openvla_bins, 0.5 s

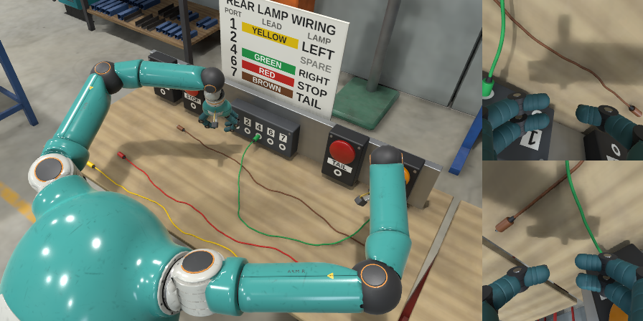R 395 143 1047, 30 60 74, -30 -67 67, 26, tips 0 -22 130, 12 21 131, -12 21 131. L -69 -109 1312, 6 51 86, -99 -6 10, 26, tips 0 22 130, 12 -21 131, -12 -21 131. Base. Camera 930, 0 -72 -69

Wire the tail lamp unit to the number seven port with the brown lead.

137 147 110 127 198 201 52 128 128 128 128 128 128 128 128 128 70 107 155 128 55 64 53 128 128 128 128 128 128 128 128 128 128 128 128
